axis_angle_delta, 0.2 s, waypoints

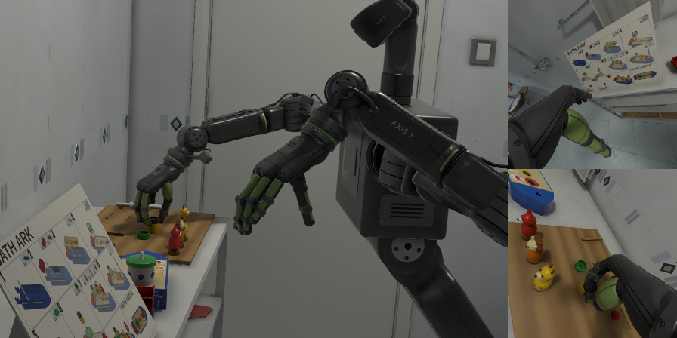R 496 -377 47, 1 -1 -100, 87 49 1, 21, tips 15 29 124, 24 65 125, 7 65 125, -9 40 62, -21 39 56. L 296 400 268, -1 0 -100, -94 -35 0, 96, tips 15 12 123, 21 -106 124, 4 -106 125, -13 -107 122, -28 -104 102. Base. Camera 456 1646 613, -10 -97 -21, -99 8 6

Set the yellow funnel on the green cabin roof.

right position: 0.0 0.5 1.2; rotation: 0.01 0.02 1.00 1.5; gripper: 0.6; thumb: 0.2 1.7 -0.6; index: -0.2 -1.0 -0.3; middle: 0.0 -0.9 -0.3; ring: 0.0 0.0 -0.3; little: 0.0 0.1 -0.2
left position: 0.0 0.0 0.0; rotation: -0.85 0.52 0.04 0.1
